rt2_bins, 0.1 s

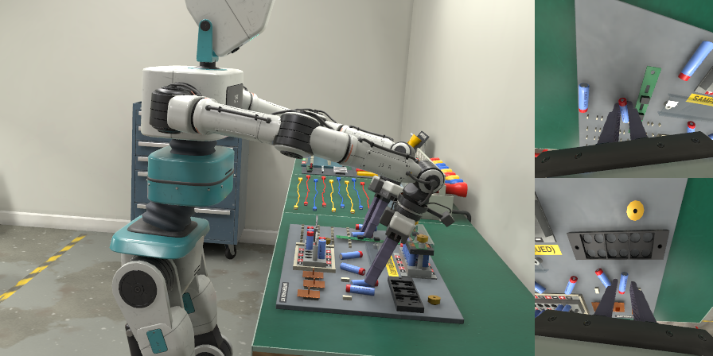R 528 -233 57, -37 3 -93, -9 -100 0, 29. L 510 249 29, -33 -16 -93, 44 -90 0, 17. Base. Camera 495 -1704 554, -14 97 -19, 99 16 5

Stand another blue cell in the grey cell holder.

0 128 128 128 128 128 128 198 128 128 134 128 128 128 255 128 128 128
